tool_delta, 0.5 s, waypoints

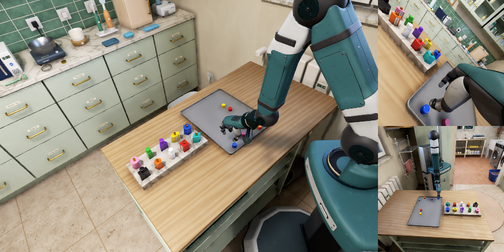R 108 721 629, -6 99 11, -72 -12 68, 23, tips 15 21 124, 15 73 125, 6 43 74. Base. Camera 1550, -6 72 70, 100 9 0

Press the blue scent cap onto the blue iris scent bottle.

R493496517500499501501t500500500i500500500m500501500 B500500500
